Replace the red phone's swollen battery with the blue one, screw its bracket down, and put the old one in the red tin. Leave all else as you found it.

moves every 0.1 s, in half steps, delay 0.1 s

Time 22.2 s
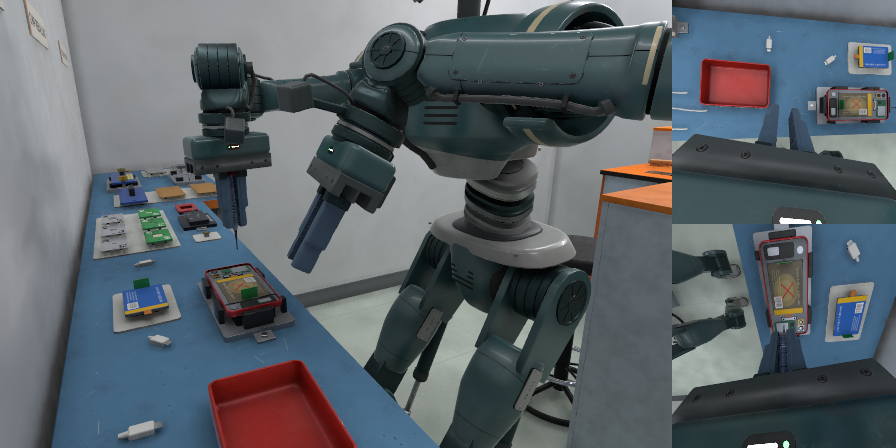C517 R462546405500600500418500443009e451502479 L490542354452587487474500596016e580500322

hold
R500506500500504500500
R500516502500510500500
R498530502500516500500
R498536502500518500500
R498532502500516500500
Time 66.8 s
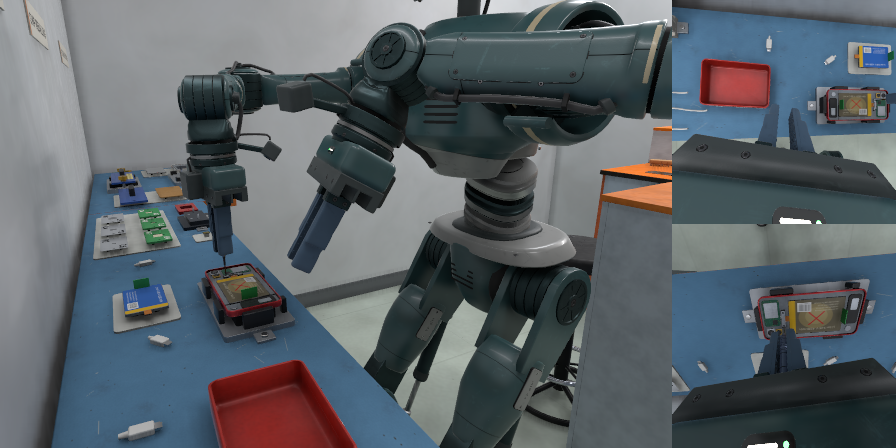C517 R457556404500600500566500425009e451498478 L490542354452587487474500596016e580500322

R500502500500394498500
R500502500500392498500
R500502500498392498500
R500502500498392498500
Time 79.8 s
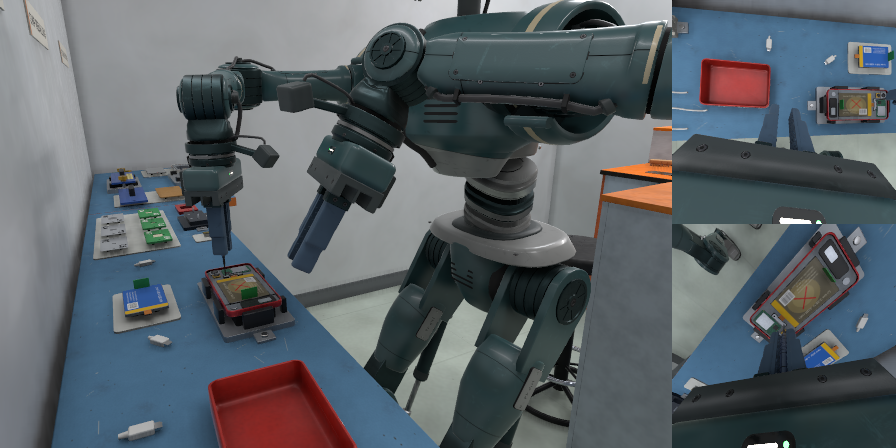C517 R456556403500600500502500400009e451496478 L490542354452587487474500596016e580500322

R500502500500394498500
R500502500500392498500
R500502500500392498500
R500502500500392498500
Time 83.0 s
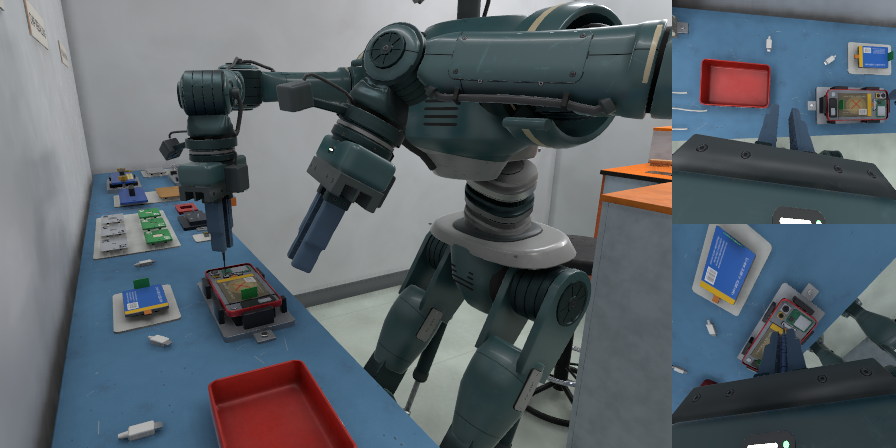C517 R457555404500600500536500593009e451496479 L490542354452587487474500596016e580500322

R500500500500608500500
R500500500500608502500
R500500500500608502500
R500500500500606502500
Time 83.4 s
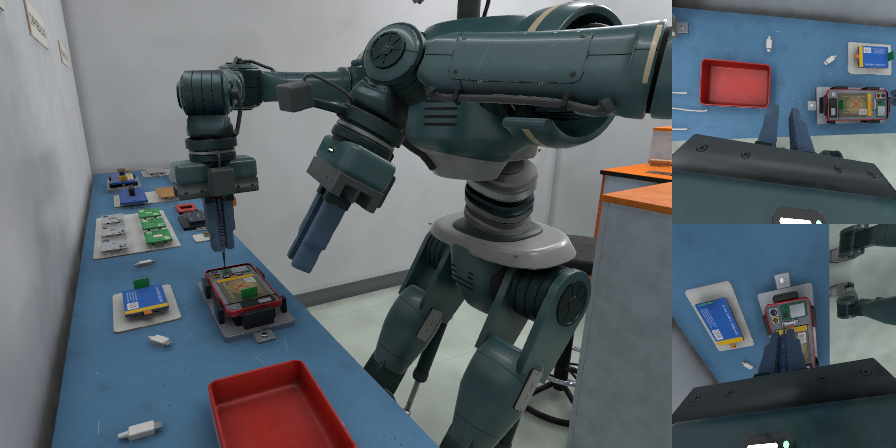C517 R457555404500600500592500540009e451496478 L490542354452587487474500596016e580500322

R500500500500606500500
R500500500500608500500
R500500500500608500500
R500500500502606502500e502490496
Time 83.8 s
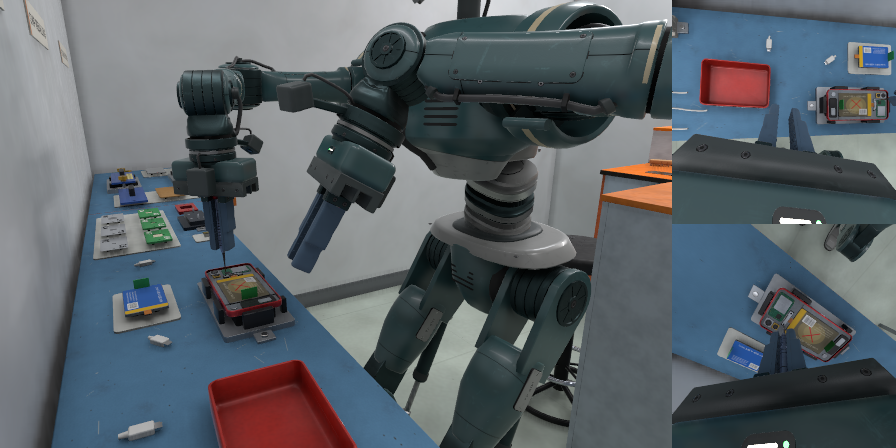C517 R457555403500600500592500462009e451496479 L490542354452587487474500596016e580500322

R500500500502606502500
R500500500500608500500
R500500500500608500500
R500500500500608500500
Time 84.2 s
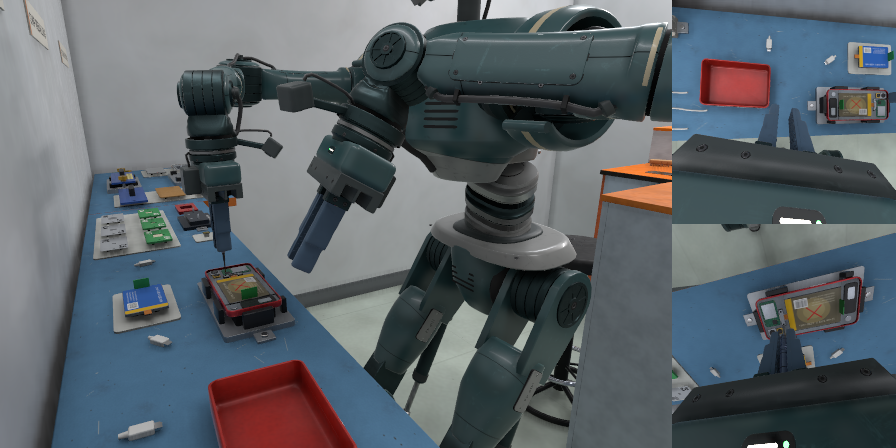C517 R457555403500600500537500407009e451494478 L490542354452587487474500596016e580501322

R500500500502606502500
R500500500502606502500
R500500500500608500500
R500500500500608500500
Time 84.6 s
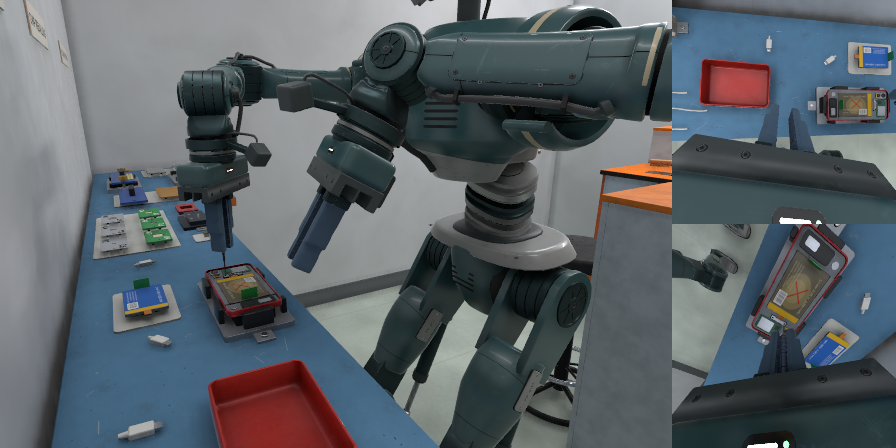C517 R457555403500600500460500408009e451494478 L490542354452587487474500596016e580501322

R500500500500606500500
R500500498500598502500
R500500500500564500500
hold
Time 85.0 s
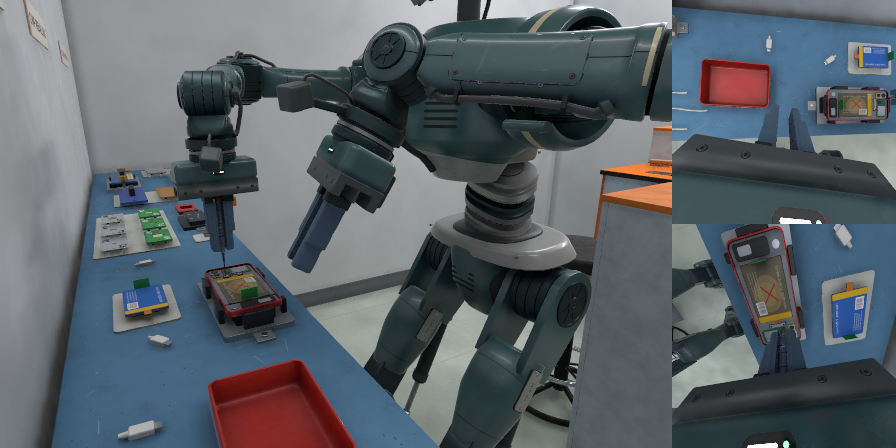C517 R456555403500600500409500459009e451493478 L490542354452587487474500596016e580501322

R500500500500504500500
hold
hold
hold
hold
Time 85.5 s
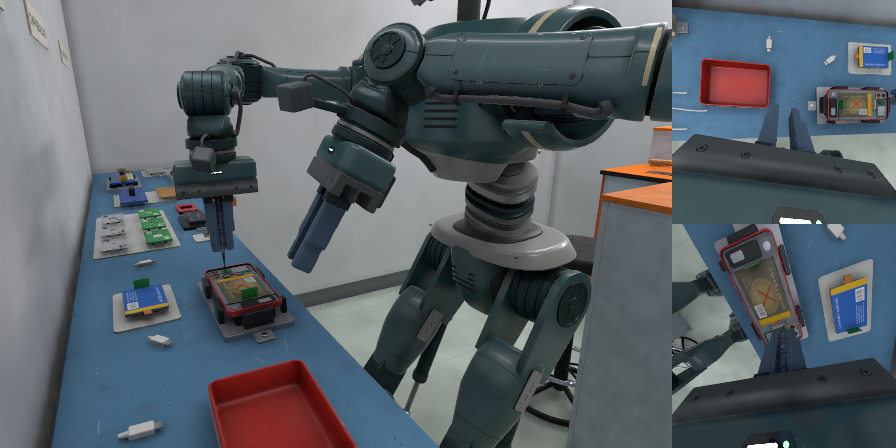C517 R457555403500600500407500463009e451493478 L490542354452587487474500596016e580501322

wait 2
R500502500
R500506500
R500508500
R500506500500492500500
R500504502500454500500
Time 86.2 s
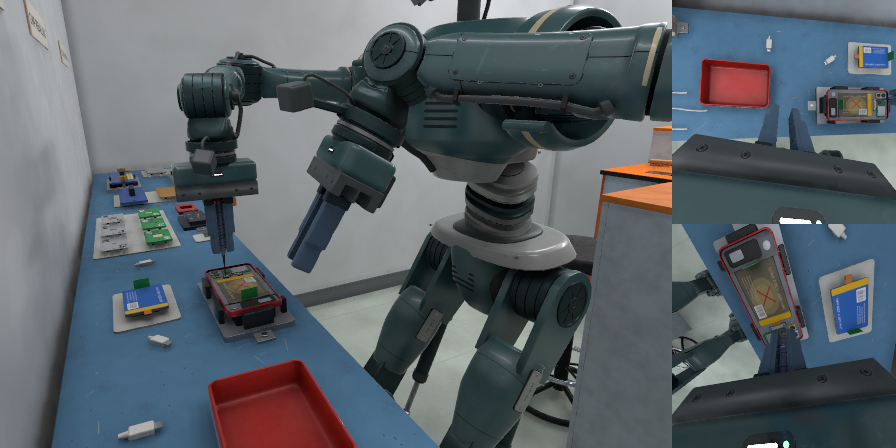C517 R457556403500600500407500463009e451494478 L490542354452587487474500596016e580501322

R500502502500414500500
R500502500500394498500
R500502500500388498500
R500502500500388500500
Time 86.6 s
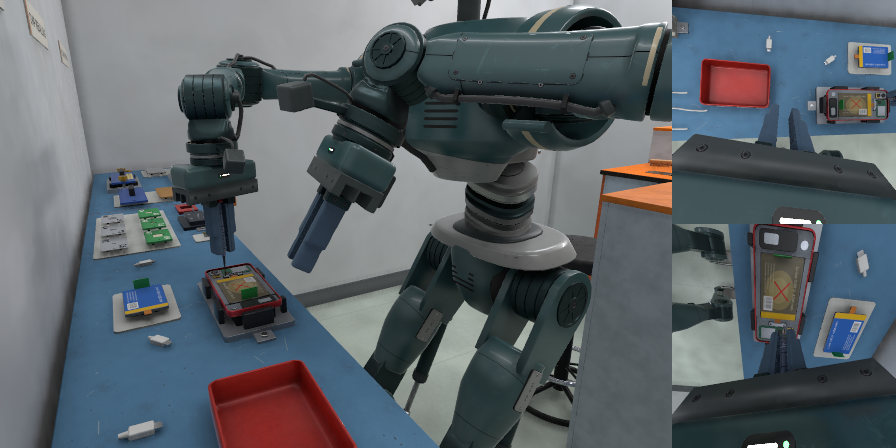C517 R457556403500600500439500421009e451494478 L490542354452587487474500596016e580501322

R500502500500390500500
R500502500500388500500
R500502500500388498500
R500502500500390498500
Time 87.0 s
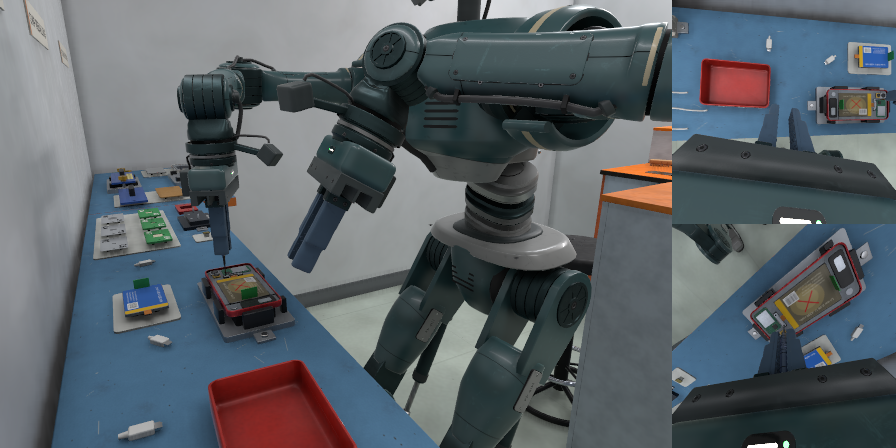C517 R457556403500600500517500402009e451495478 L490542354452587487474500596016e580501322

R500502500498390498500
R500502502498388500500
R500502500498388500500
R500502500500388498500
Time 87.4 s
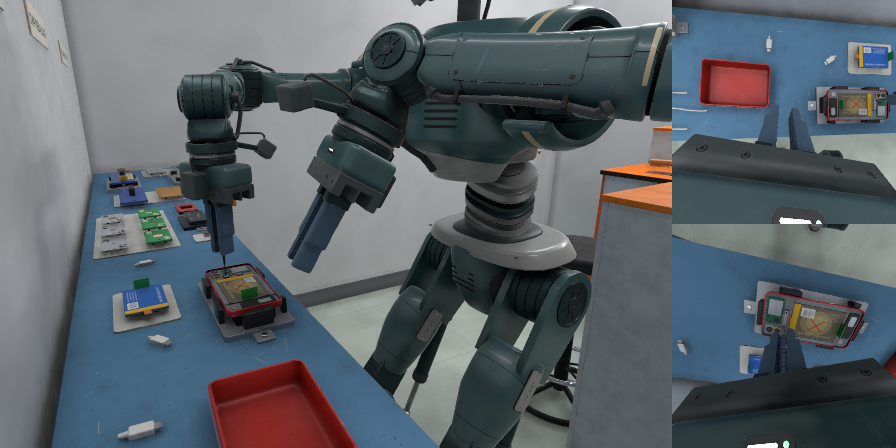C517 R457556404500600500584500446009e451496479 L490542354452587487474500596016e580501322

R500502500500390498500
R500502500500390500500
R500502500500388500500
R500502500500388498500
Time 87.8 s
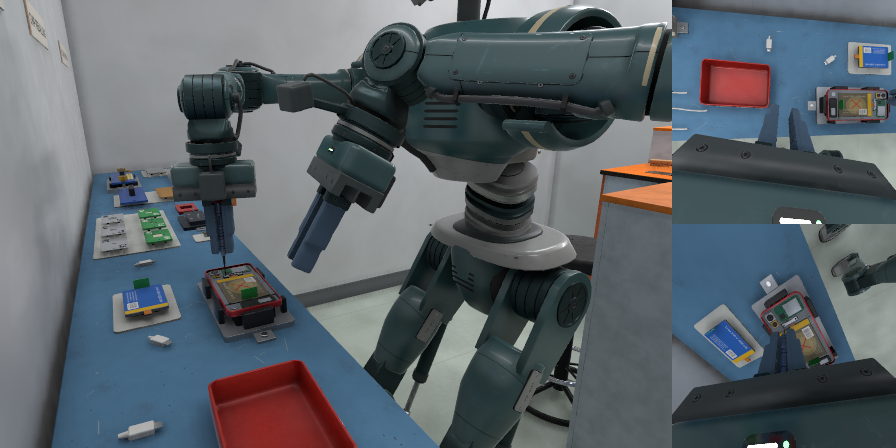C517 R457556404500600500597500525009e451497479 L490542354452587487474500596016e580501322

R500502500500388498500
R500502500500390498500
R500502500500390498500
R500502500500388498500e500498502
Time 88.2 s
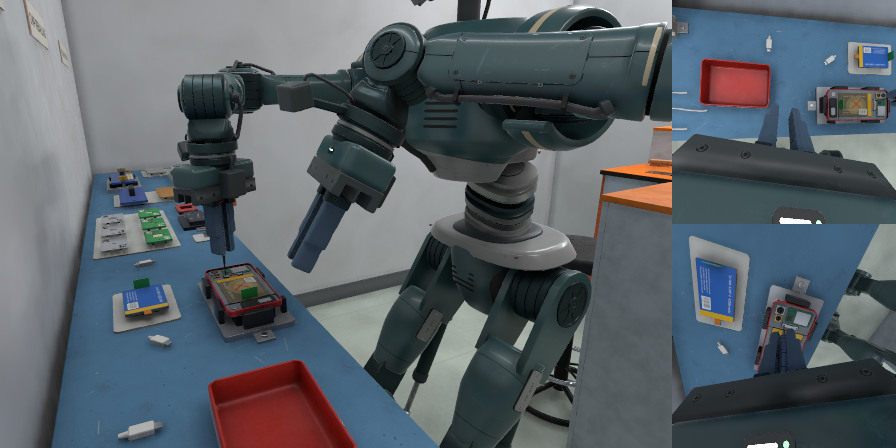C517 R457556404500600500547500588009e451498478 L490542354452587487474500596016e580501322

R500502500498388498500
R500502500500388500500
R500502500500390500500
R500502500500390498500
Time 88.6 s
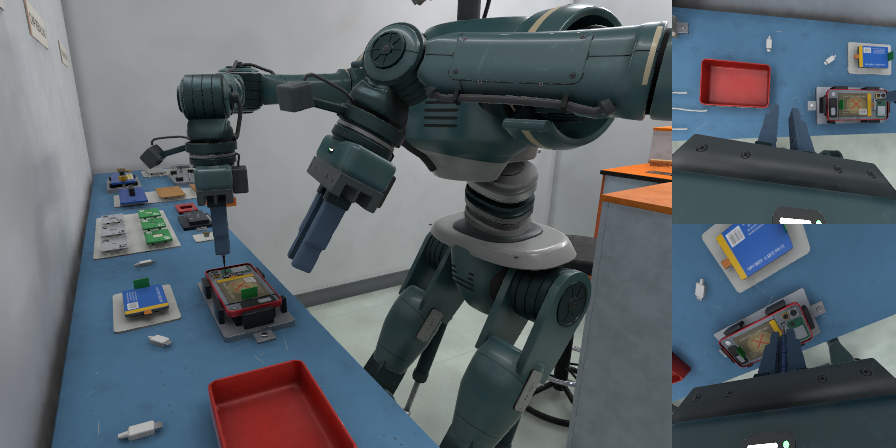C517 R457556404500600500466500594009e451498479 L490542354452587487474500596016e580501322

R500502500500388498500
R500502500500388500500
R500502500500396500500
R500502500500434498500
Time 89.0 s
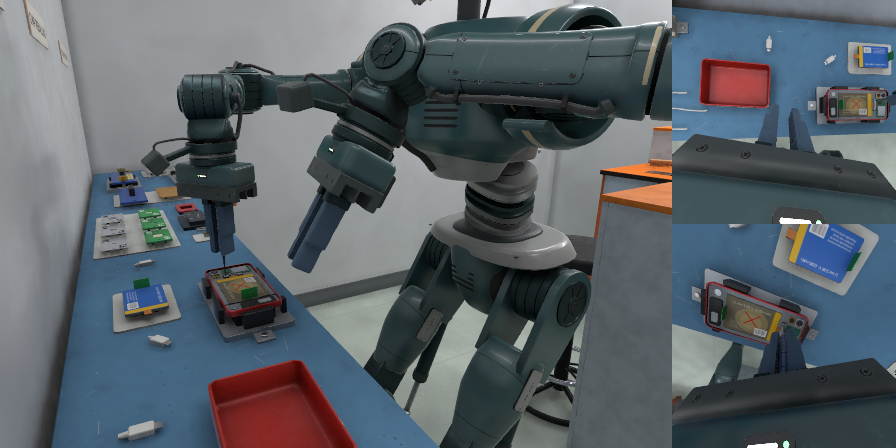C517 R457556403500600500408500539009e451498478 L490542354452587487474500596016e580501322

hold
hold
hold
R500500500
hold
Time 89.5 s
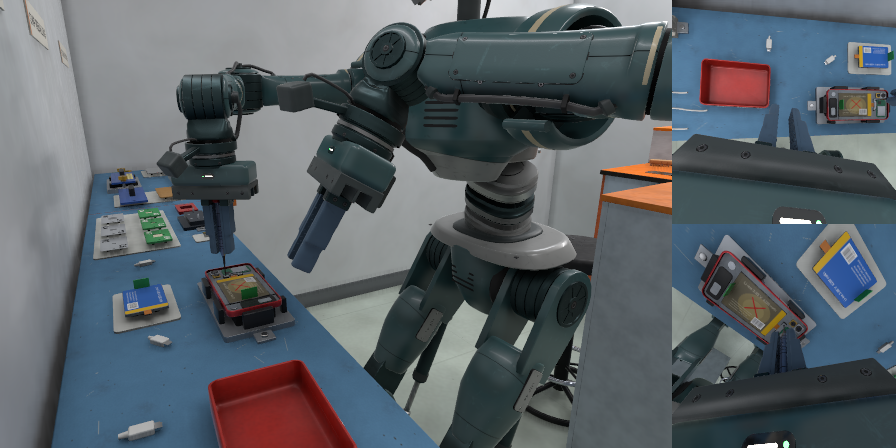C517 R457556404500600500401500511009e451498478 L490542354452587487474500596016e580501322

R500498500
R500496500
R500494500
R500494500
R500494500
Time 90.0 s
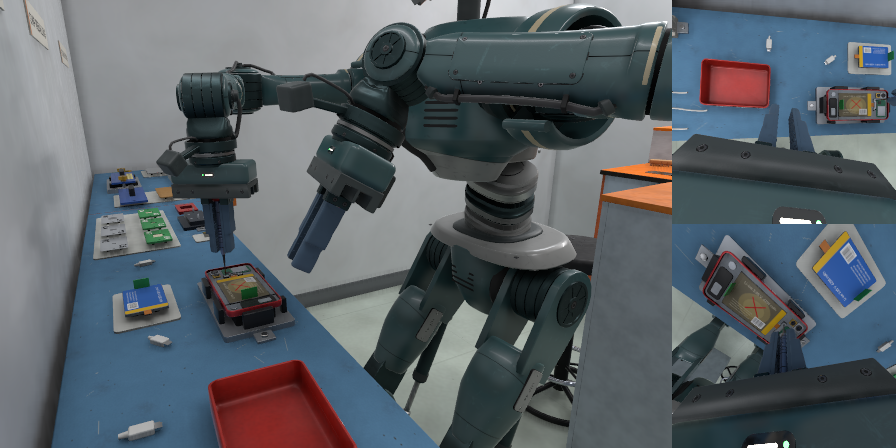C517 R457555404501600500401501511009e451498478 L490542354452587487474500596016e580501322

hold
R500498500
hold
hold
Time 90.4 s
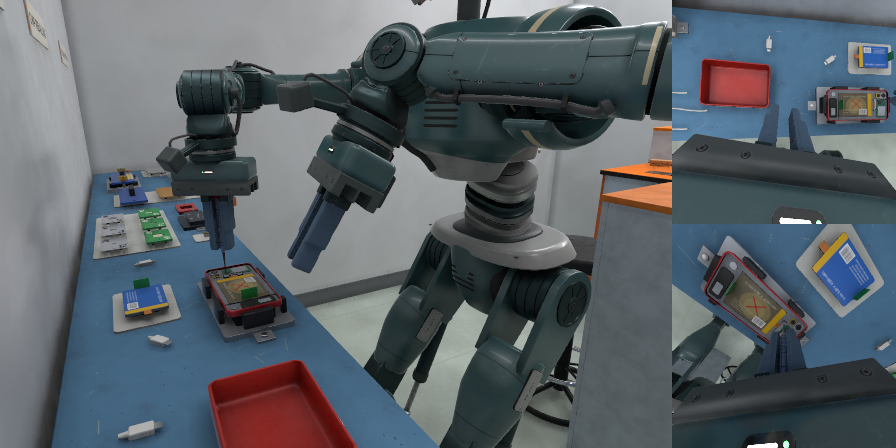C517 R457555404501600500401500511009e451497479 L490542354452587487474500596016e580501322

hold
hold
hold
hold
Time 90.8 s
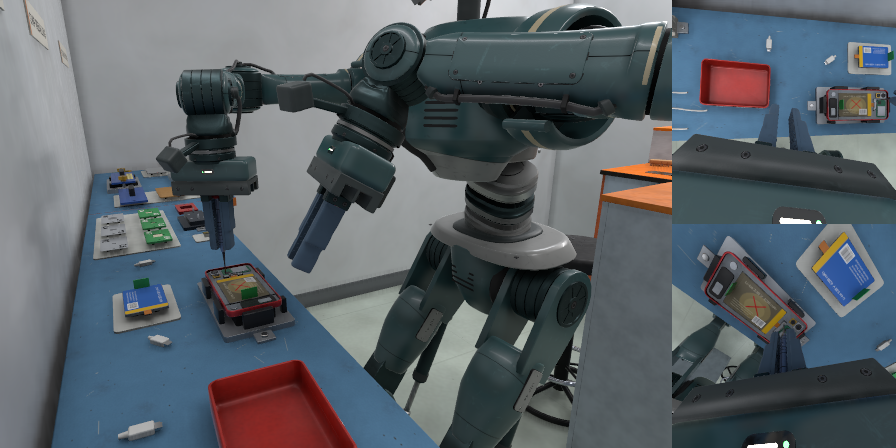C517 R457554404501600500401500511009e451497479 L490542354452587487474500596016e580501322

hold
hold
hold
hold
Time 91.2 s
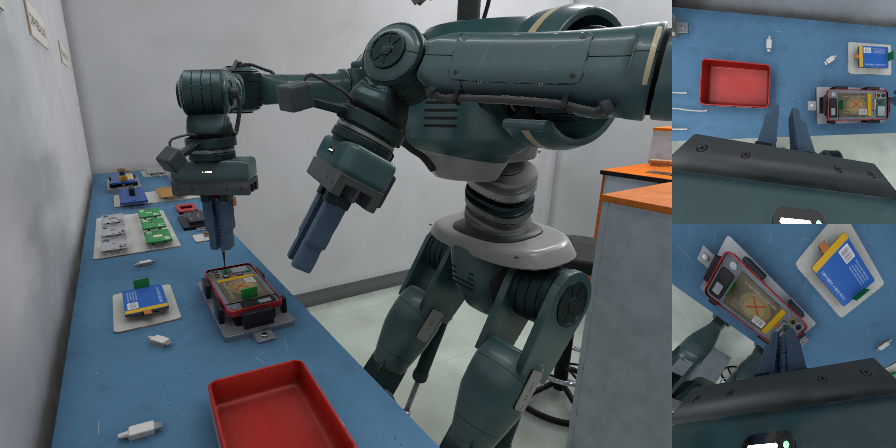C517 R457554404501600500401500511009e451497479 L490542354452587487474500596016e580501322

hold
hold
hold
hold
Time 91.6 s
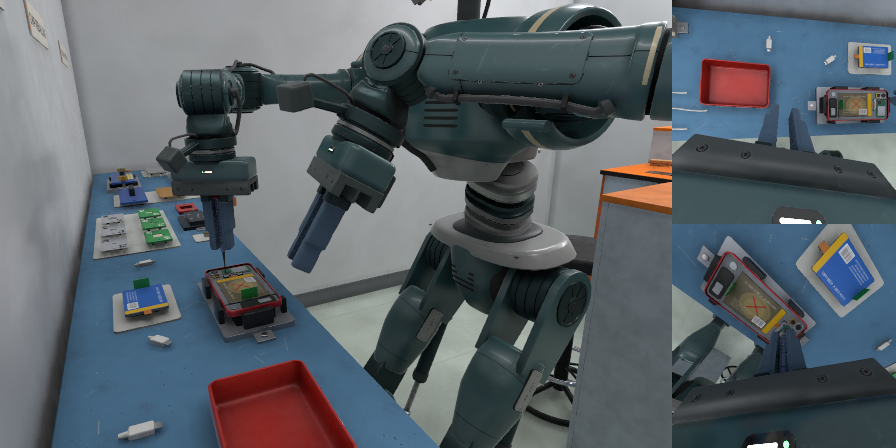C517 R457554404501600500401500511009e451497479 L490542354452587487474500596016e580501322

hold
hold
hold
hold
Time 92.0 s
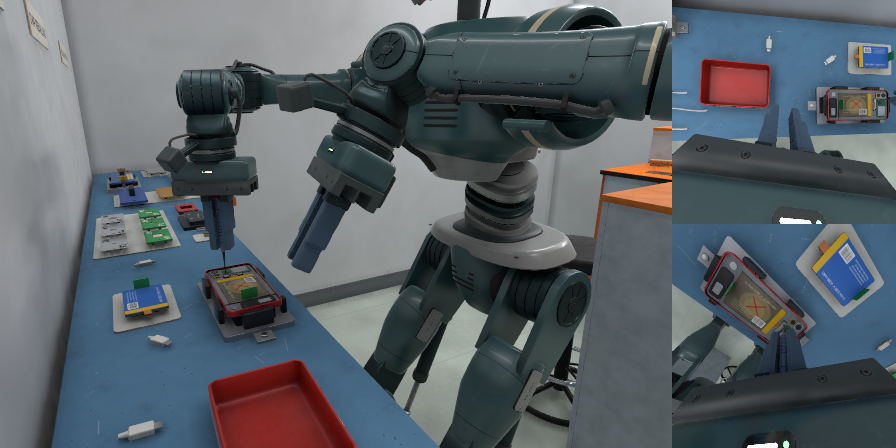C517 R457554404501600500401500511009e451497479 L490542354452587487474500596016e580501322

hold
hold
hold
hold
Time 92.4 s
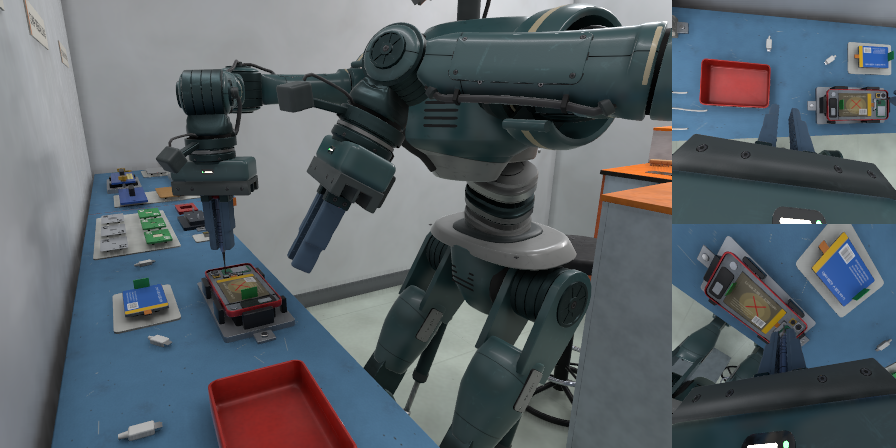C517 R457554404501600500401500511009e451497479 L490542354452587487474500596016e580501322

hold
hold
hold
hold
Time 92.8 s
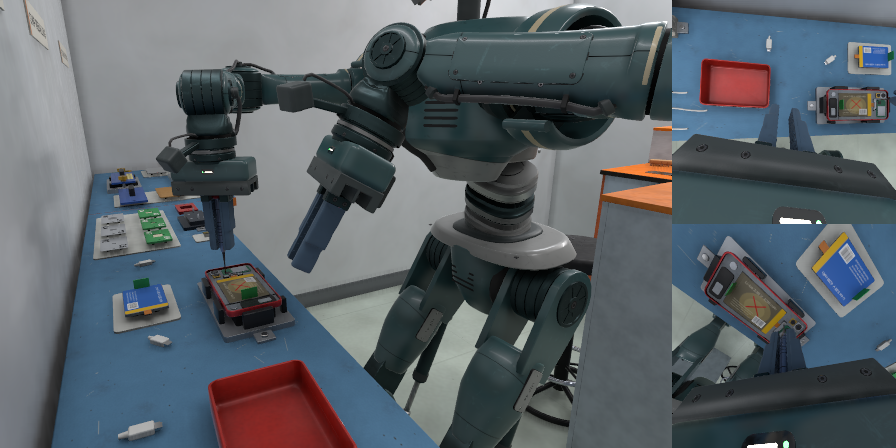C517 R457554404501600500401500511009e451497479 L490542354452587487474500596016e580501322

hold
hold
hold
hold
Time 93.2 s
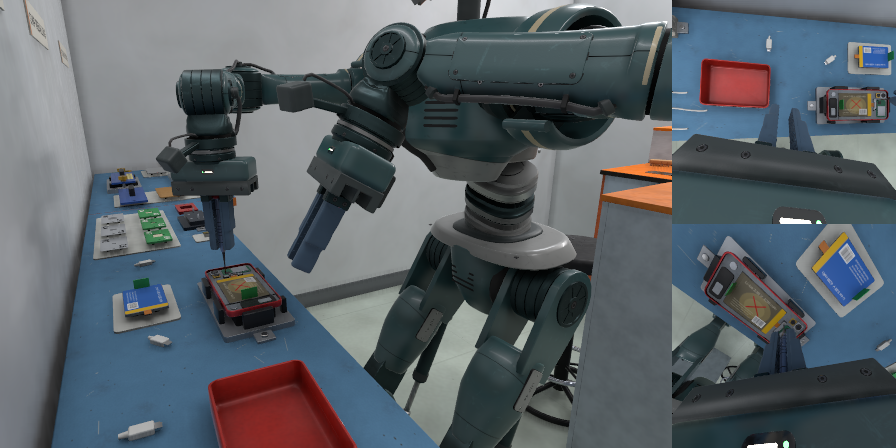C517 R457554404501600500401500511009e451497479 L490542354452587487474500596016e580501322

hold
hold
hold
hold
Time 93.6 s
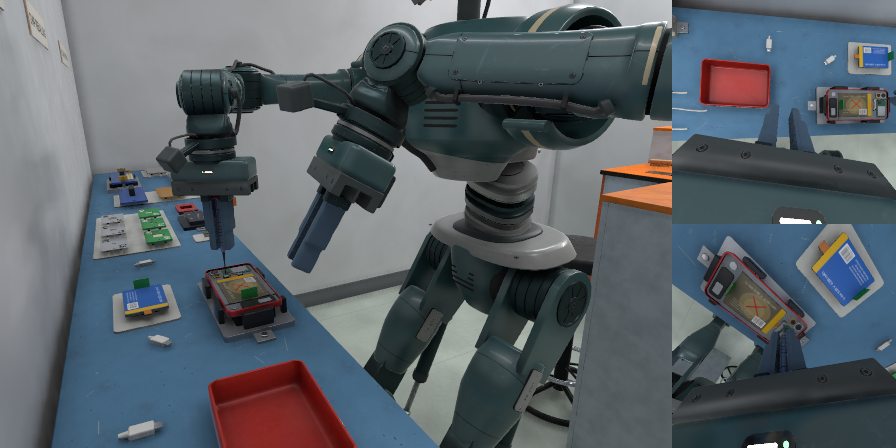C517 R457554404501600500401500511009e451497479 L490542354452587487474500596016e580501322

hold
hold
hold
hold
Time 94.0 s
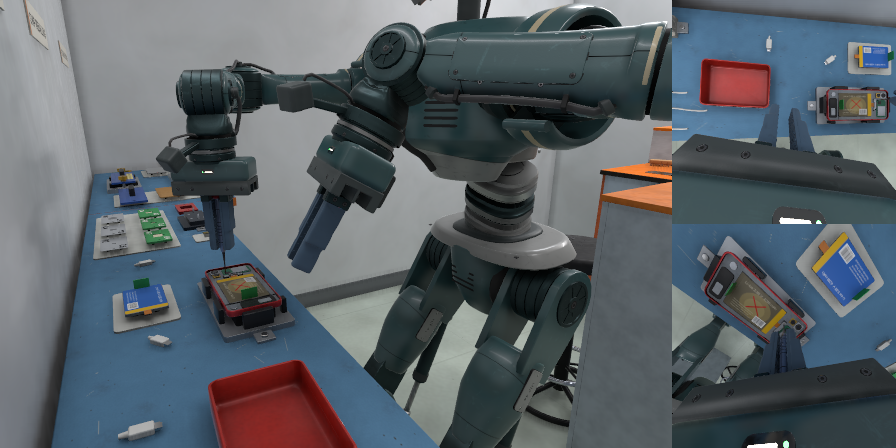C517 R457554404501600500401500511009e451497479 L490542354452587487474500596016e580501322

hold
hold
hold
hold
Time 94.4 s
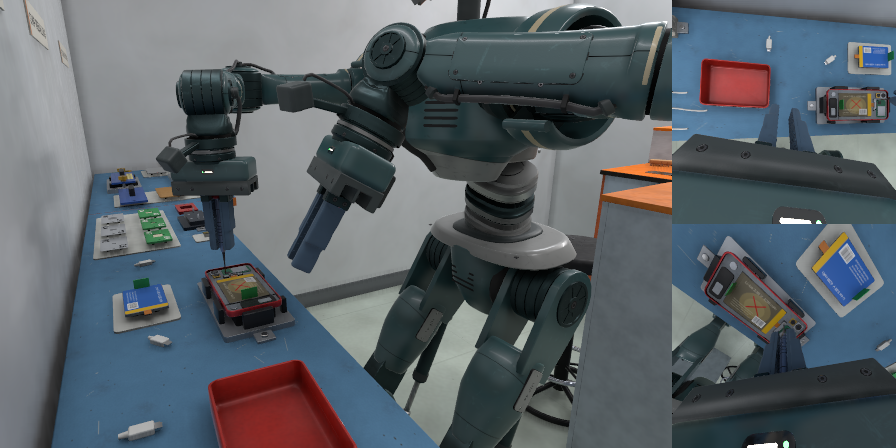C517 R457554404501600500401500511009e451497479 L490542354452587487474500596016e580501322

hold
hold
hold
hold
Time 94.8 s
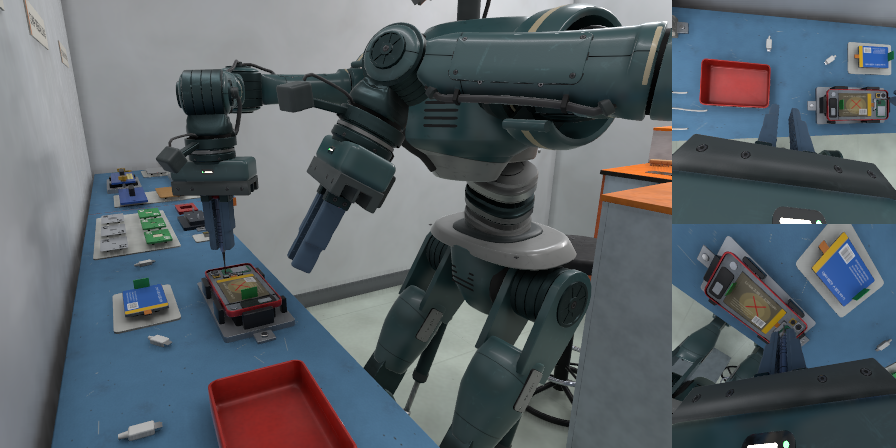C517 R457554404501600500401500511009e451497479 L490542354452587487474500596016e580501322

hold
hold
hold
hold
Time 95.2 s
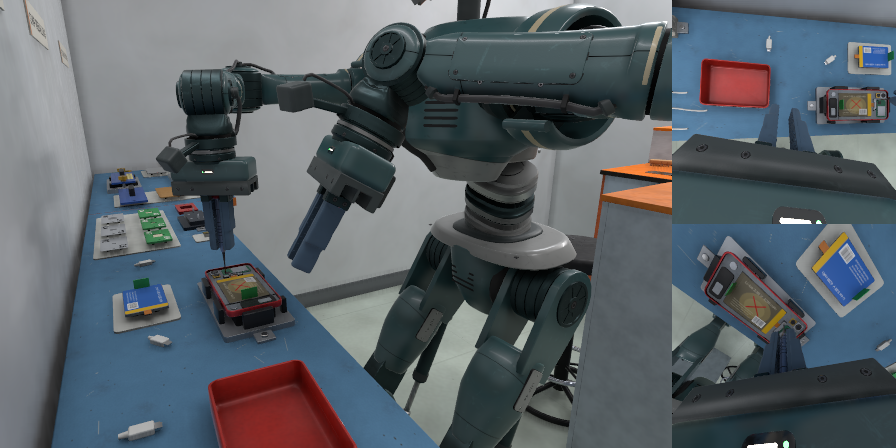C517 R457554404501600500401500511009e451497479 L490542354452587487474500596016e580501322

hold
hold
hold
hold
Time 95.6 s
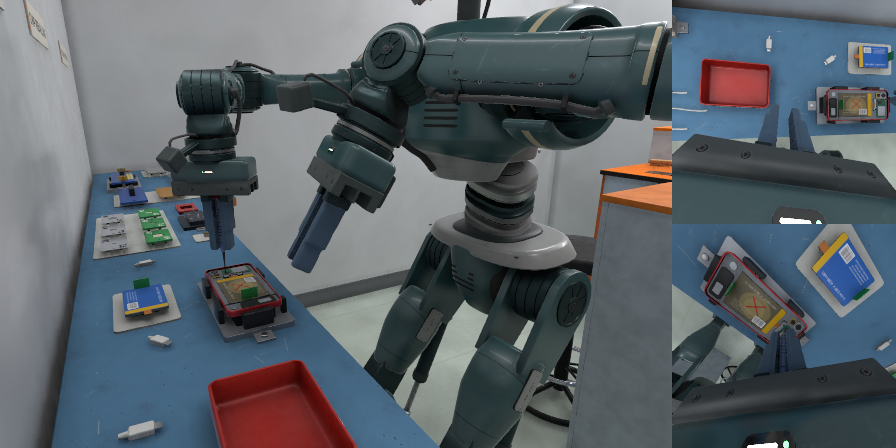C517 R457554404501600500401500511009e451497479 L490542354452587487474500596016e580501322

hold
hold
hold
hold
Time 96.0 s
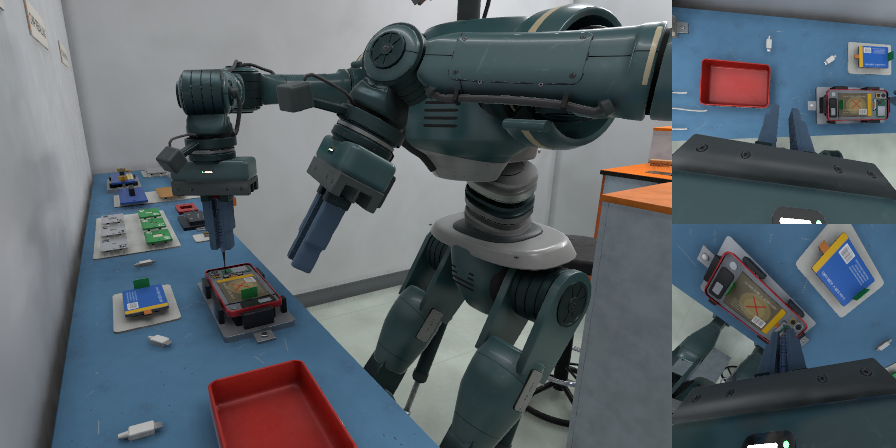C517 R457554404501600500401500511009e451497479 L490542354452587487474500596016e580501322

hold
hold
hold
hold
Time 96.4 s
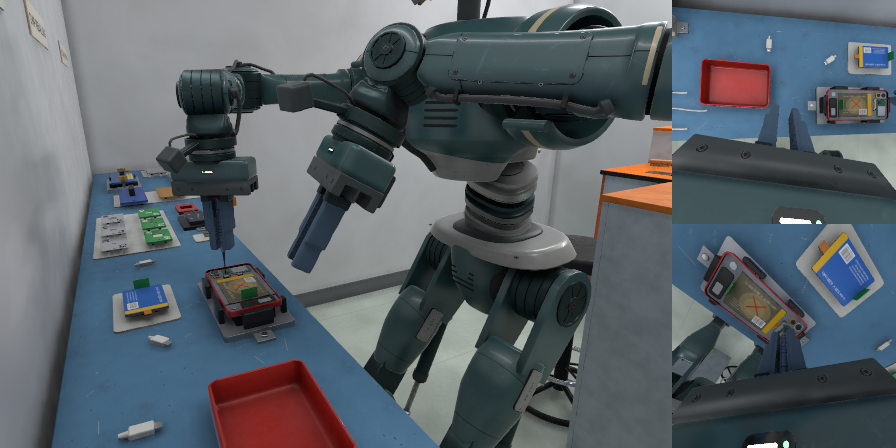C517 R457554404501600500401500511009e451497479 L490542354452587487474500596016e580501322

hold
hold
hold
hold
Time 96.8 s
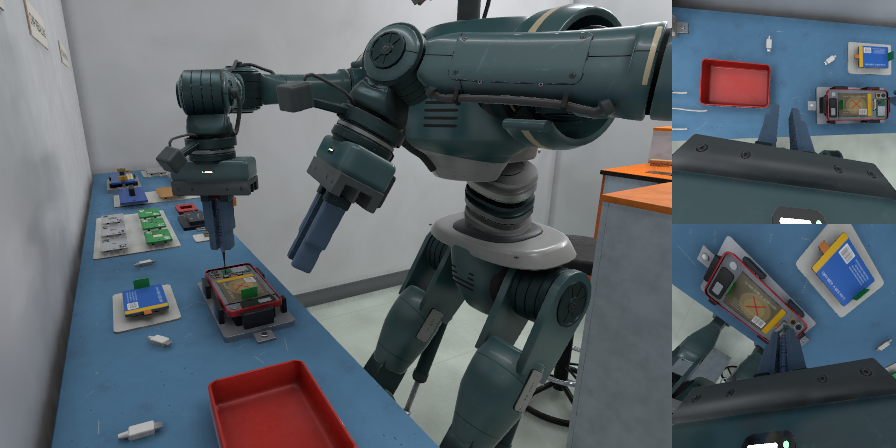C517 R457554404501600500401500511009e451497479 L490542354452587487474500596016e580501322

hold
hold
hold
hold
